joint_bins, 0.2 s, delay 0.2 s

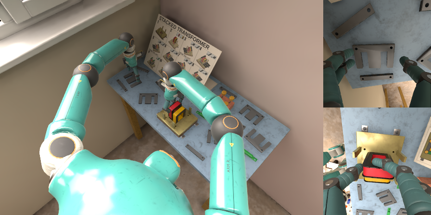R joints 96 5 -72 54 -95 89 -104, 469 128 109, 0 -1 -100, 99 -15 0, 38, tips 0 -35 145, 12 -1 144, -12 42 146. L joints 79 53 -80 36 -81 78 -123, 587 445 51, 0 1 -100, -53 -85 -1, 90, tips 0 54 145, 12 -53 147, -12 -53 147. Torso joints 486. Base. Camera 11 -130 916, 44 31 -84, 51 -86 -6

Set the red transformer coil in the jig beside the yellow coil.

128 129 128 129 128 128 128 50 128 116 129 128 128 128 128 144 130 128 130 128 133 128 128 131 183 128 128 128 128 128 128 128 128 128 128 128 128 128
